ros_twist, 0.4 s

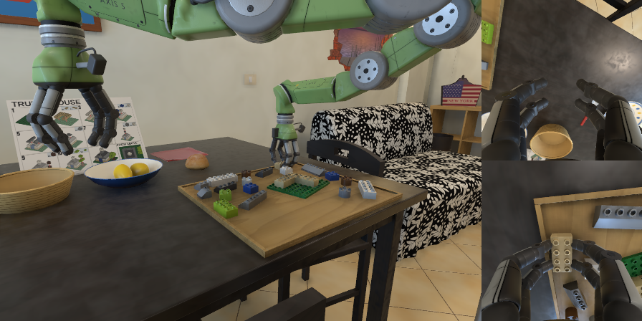R 595 -142 28, 0 0 -100, -100 6 0, 24, tips 19 -20 145, 18 21 145, -18 20 145, -18 -20 145. L 399 510 214, 0 0 -100, -39 92 0, 44, tips 18 30 147, 18 -30 146, -18 -30 146, -18 30 146. Base. Camera -137 540 303, 80 -54 -26, -56 -83 -1

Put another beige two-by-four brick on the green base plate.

right_twist: {linear: {x: -0.006, y: 0.005, z: 0.045}, angular: {x: 0.00, y: 0.00, z: -0.04}}
right_gripper: {position: 0.010}
right_thumb: {thumb_x: 0.000, thumb_y: -0.002, thumb_z: 0.002}
right_index: {index_x: 0.000, index_y: 0.000, index_z: 0.000}
right_middle: {middle_x: 0.000, middle_y: 0.000, middle_z: 0.000}
right_ring: {ring_x: 0.000, ring_y: 0.000, ring_z: 0.000}
left_twist: {linear: {x: 0.000, y: 0.000, z: 0.000}, angular: {x: 0.00, y: 0.00, z: 0.00}}
left_gripper: {position: 0.045}
left_thumb: {thumb_x: 0.000, thumb_y: 0.000, thumb_z: 0.000}
left_index: {index_x: 0.000, index_y: 0.000, index_z: 0.000}
left_middle: {middle_x: 0.000, middle_y: 0.000, middle_z: 0.000}
left_ring: {ring_x: 0.000, ring_y: 0.000, ring_z: 0.000}
cmd_vel: {linear: {x: 0.000, y: 0.000}, angular: {z: 0.000}}
